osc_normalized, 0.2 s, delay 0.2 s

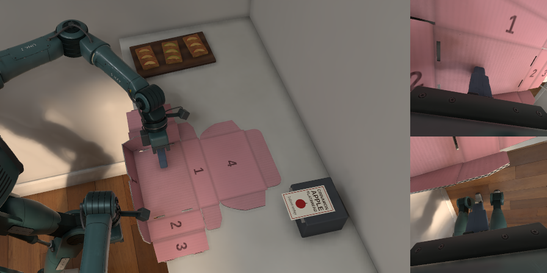R 334 -127 884, 0 21 -98, 0 -98 -21, 0. L 495 44 875, 1 -36 -93, -1 -93 36, 0. Base. Camera 438 -666 1932, 15 58 -80, 97 -26 -1

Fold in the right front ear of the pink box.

[0.044, -0.065, -0.002, 0.003, 0.009, -0.014, 1.00, 0.000, 0.000, 0.000, 0.000, 0.000, 0.000, 1.00, 0.000, 0.000, 0.000]
